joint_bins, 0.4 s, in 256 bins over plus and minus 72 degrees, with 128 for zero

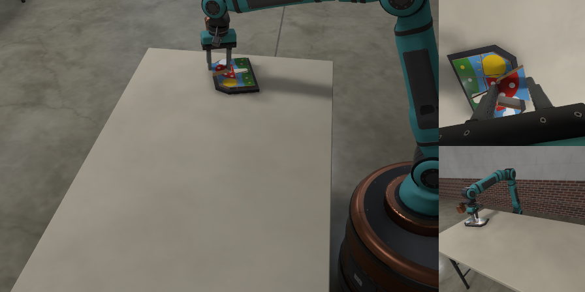R joints 0 16 91 0 73 59, 805 2 856, 0 0 -100, 86 51 0, 52. Camera 210 1462 1777, 30 -72 -63, -93 -37 -1

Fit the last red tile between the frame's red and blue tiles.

133 130 129 127 126 125 98
